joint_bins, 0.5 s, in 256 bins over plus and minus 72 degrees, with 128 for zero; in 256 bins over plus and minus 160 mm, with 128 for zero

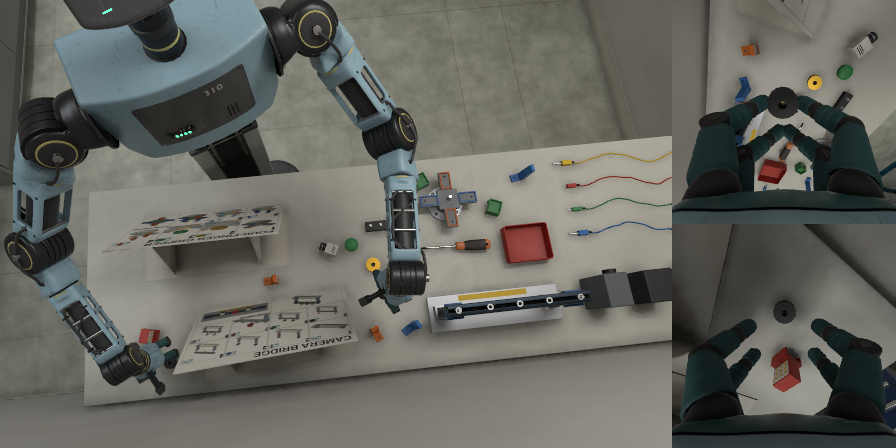R joints 17 43 -34 66 50 -67 84, 426 -406 65, 0 0 -100, 21 -98 0, 56, tips 19 -36 131, 19 36 131, -19 36 131, -19 -36 131. L joints 43 23 -39 73 41 -97 27, 544 207 241, 0 0 -100, -100 0 0, 25, tips 18 19 130, 19 -22 131, -19 -5 130, -19 5 130. Torso joints 931. Base. Camera 571 37 1315, -21 11 -97, 45 89 1

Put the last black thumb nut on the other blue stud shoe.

133 117 126 105 126 139 119 88 128 133 128 128 123 128 128 123 128 128 133 128 128 128 128 128 128 128 128 23 128 128 128 128 128 128 128 128 128 128 128 128 128 128 128 128
